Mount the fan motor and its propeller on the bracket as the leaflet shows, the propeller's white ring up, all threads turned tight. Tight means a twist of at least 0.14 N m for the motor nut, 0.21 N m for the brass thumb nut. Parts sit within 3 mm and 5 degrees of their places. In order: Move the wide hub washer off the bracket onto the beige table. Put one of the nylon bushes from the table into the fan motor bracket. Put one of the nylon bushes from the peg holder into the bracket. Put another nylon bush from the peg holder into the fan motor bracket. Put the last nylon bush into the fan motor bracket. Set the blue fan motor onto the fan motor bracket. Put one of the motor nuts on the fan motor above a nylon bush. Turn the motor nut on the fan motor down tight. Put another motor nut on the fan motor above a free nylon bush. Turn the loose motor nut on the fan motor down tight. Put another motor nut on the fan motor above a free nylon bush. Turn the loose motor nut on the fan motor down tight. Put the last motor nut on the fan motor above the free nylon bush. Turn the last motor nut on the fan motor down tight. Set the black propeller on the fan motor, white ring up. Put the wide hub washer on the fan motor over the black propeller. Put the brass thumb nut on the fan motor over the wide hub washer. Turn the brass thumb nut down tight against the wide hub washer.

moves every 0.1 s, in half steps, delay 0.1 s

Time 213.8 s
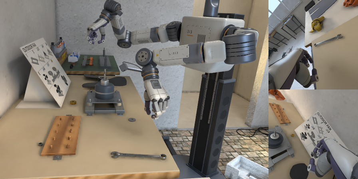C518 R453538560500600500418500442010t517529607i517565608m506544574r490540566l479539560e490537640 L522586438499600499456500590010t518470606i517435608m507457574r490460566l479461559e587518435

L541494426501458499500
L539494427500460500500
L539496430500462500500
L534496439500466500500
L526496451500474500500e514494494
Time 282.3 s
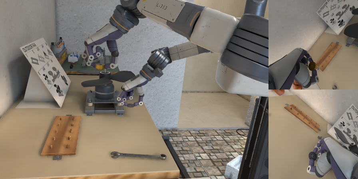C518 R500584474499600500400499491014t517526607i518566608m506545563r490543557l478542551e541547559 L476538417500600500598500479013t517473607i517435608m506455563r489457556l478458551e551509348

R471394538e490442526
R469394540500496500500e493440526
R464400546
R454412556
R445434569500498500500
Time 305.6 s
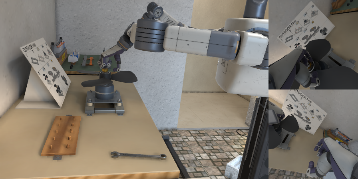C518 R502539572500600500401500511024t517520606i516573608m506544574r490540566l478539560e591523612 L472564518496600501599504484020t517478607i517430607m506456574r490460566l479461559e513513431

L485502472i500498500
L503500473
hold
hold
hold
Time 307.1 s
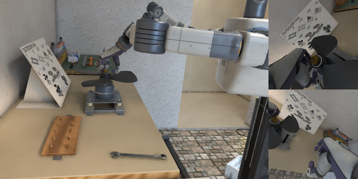C518 R502539572500600500401500511024t517520606i516573608m506544574r490540566l478539560e591523612 L473564510496600501599504484022t517478607i516427608m506456574r490460566l479461559e512513422

L507500539
L517500535i501504499
L522500526
L518500516i501506499
L488500519i500505499
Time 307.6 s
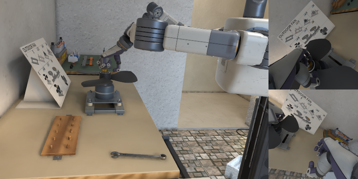C518 R502539573500600500401500511024t516520606i516573608m506544574r490540566l478539560e591523612 L476564518496600501599504484021t517478607i517429607m506456574r490460566l479461559e513512430

L453500522i500501500
L435500511i500498500
L443502494
L478500480
L510500474
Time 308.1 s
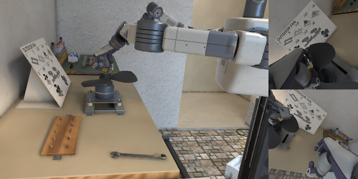C518 R502539573500600500401500511024t517520606i516573608m506544574r490540566l478539560e591523612 L465564520497600501599503483021t519478607i517428607m506456574r490460566l479461559e513514434

L516500468i499500500e496488469
L505500464t496501499e496492469
L493500464t495500499e497496468
L483500465t494499499
L475500471t494497498
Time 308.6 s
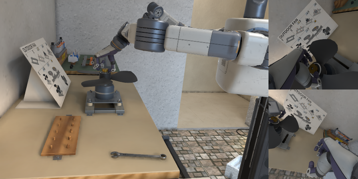C518 R503539573500600500401500511024t516520606i516573608m506544574r490540566l478539560e591523612 L468564514496600501599504483024t519481607i517428607m506456574r490460566l479461559e513513428

L475500477t495496498
L506502481t498496498
L544500481t500498499
L566498490t503500500
L560498506t503501501
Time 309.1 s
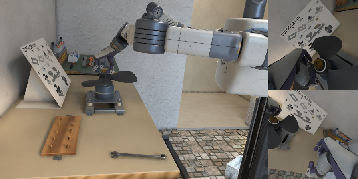C518 R502539573500600500401500511024t516520606i516573608m506544574r490540566l478539560e591524612 L471564508496600501599504484020t514477605i517428607m506456574r490460566l479461559e512513421

L524500519
L490502526499500499500e501492528
L483502533i500501500e502494534
L496502540
L509502538
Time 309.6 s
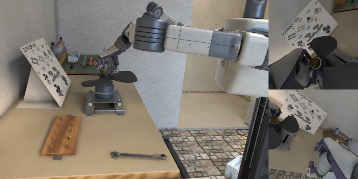C518 R502539572500600500401500511024t517520606i516573608m506544574r490540566l478539560e591523612 L472564512496600501599504484022t516478606i516426608m506456574r490460566l479461559e512512424

L517500532
L522500523i501505499
L518500516i501506498
L486500509
L455500502i500503499
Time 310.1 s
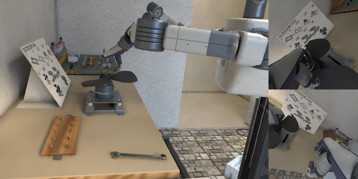C518 R502539573500600500401500511024t517520606i516573608m506544574r490540566l478539560e591523612 L475564519496600500599504484020t516478606i517430607m506456574r490460566l479461559e513512431

L460500485i500500501
L486502471i500498501
L503500473
hold
hold
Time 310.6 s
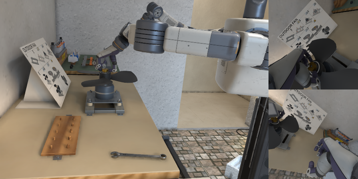C518 R502539572500600500401500511024t516520606i516573608m506544574r490540566l478539560e591523612 L470564514496600501599504484021t516478606i517428608m506456574r490460566l479461559e513513427

hold
L499500501
hold
L500498500500492500500t500501500
L500500500500482497500e502492518
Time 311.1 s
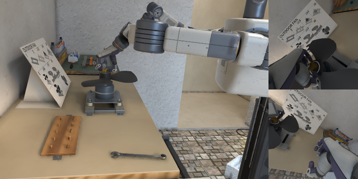C518 R502539572500600500401500511024t516520606i516573608m506544574r490540566l478539560e591523612 L470564514496600500599504485021t516478606i517428608m506456574r490460566l479461559e513513428

L500500500500478497500
hold
hold
hold
hold
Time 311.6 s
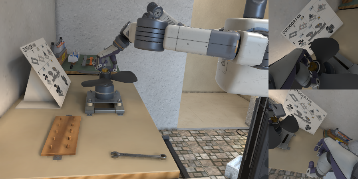C518 R502539572500600500401500511024t517520606i516573608m506544574r490540566l478539560e591523612 L470564514498600500600502495021t516479606i517428608m506456574r490460566l479461559e513512430

L501502499t501495500i500505500
hold
hold
Lt500498500i500500499
Lt500499499i501504498
Lt500490496i502513494m500500497r500500497l500499498
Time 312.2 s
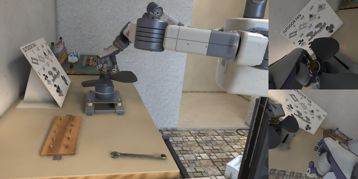C518 R502539573500600500401500511024t517520606i516573608m506544574r490540566l478539560e591523612 L470564514498600500600502495015t517474606i517432607m506456574r490460566l479461559e513512430

Lt502482492i504520490l501500497
Lt502480491i504520489m500500497
L501498499500502500500t502478491i504521489m500500497r500500497l501499498
L501498499500510500500m500500497l500500498
L500498497500522500500m500500497r500500497l500500498
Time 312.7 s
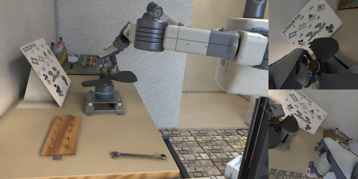C518 R502539573500600500401500511024t516520606i516573608m506544574r490540566l478539560e591523612 L470565515498600500600502492011t517472606i519435607m507456569r490460562l479460556e513512430

L498498496500528500500m500500497r500500497l500500498
L498498493500530500500
L498500493500532500500m500500497r500499497l500499498
L498500493500532500500
L498500493501530501500m500500497l500499498
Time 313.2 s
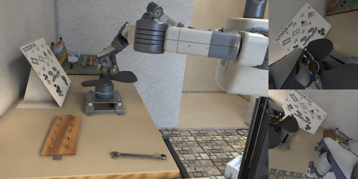C518 R502539573500600500401500511024t517520606i516573608m506544574r490540566l478539560e591523612 L470565515498600500594502467009t519470606i518436607m507456565r491459558l479460553e512514424

L497500494503530500500t500481490m500499498r499499499
L497500494501530499500e500502473
L495500493500532500500
L495500493500530500500m500500499r500499499l500499499
L495500493500530500500
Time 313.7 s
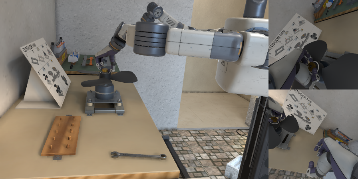C518 R502539573500600500401500511024t517520606i516573608m506544574r490540566l478539560e591523612 L471565515498600501583502444009t520469606i518436607m507455563r490458557l478459551e512515419

L494500492500530500500
L494500492501532501500
L493500493501532501500
L493500493501532499500
L493500493501530499500
